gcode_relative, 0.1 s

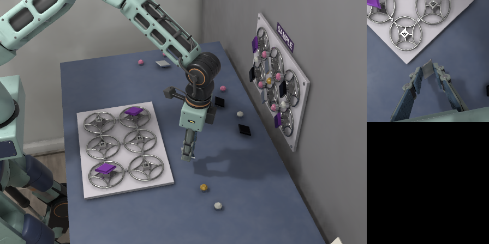R 540 -144 78, -12 6 -99, 46 89 0, 31. Base. Camera 339 -1037 1010, 15 73 -67, 98 -22 -1

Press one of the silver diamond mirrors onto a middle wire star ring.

G91 G1 X-20.1 Y11.2 Z5.4 A0.1 B0.0 C5.0 S27.7
